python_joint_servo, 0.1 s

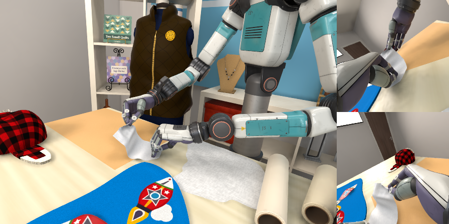R joints 25 20 -60 89 -10 -24 110, 508 107 865, 18 83 -53, 98 -17 6, 0, tips 14 46 121, 21 53 121, 3 50 124, -13 48 120, -28 50 106. L joints -18 22 -13 104 9 -13 8, 422 168 792, 49 -14 -86, -83 24 -51, 0, tips 15 -50 120, 22 -54 121, 5 -48 122, -12 -48 120, -28 -50 106. Torso joints 502. Camera 481 741 1122, -15 -93 -32, -99 14 6
right.servo_j([0.432, 0.343, -1.042, 1.550, -0.177, -0.425, 1.928])
right.gripper.move(0.000)
right.move_thumb(0.014, 0.046, 0.121)
right.move_index(0.021, 0.053, 0.121)
right.move_middle(0.003, 0.050, 0.124)
right.move_ring(-0.013, 0.048, 0.120)
right.move_little(-0.028, 0.050, 0.106)
left.servo_j([-0.310, 0.387, -0.232, 1.820, 0.151, -0.222, 0.135])
left.gripper.move(0.000)
left.move_thumb(0.015, -0.050, 0.120)
left.move_index(0.022, -0.054, 0.121)
left.move_middle(0.005, -0.048, 0.122)
left.move_ring(-0.012, -0.048, 0.120)
left.move_little(-0.028, -0.050, 0.106)
torso.move(0.502)

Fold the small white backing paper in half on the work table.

right.servo_j([0.397, 0.289, -0.979, 1.440, -0.285, -0.332, 1.915])
right.move_thumb(0.023, 0.086, 0.091)
right.move_index(0.019, 0.029, 0.109)
right.move_middle(0.006, 0.034, 0.115)
right.move_little(-0.028, 0.051, 0.106)
left.servo_j([-0.307, 0.388, -0.236, 1.809, 0.153, -0.220, 0.136])
left.move_thumb(0.023, -0.086, 0.093)
left.move_index(0.019, -0.030, 0.110)
left.move_middle(0.005, -0.036, 0.115)
left.move_ring(-0.012, -0.047, 0.120)
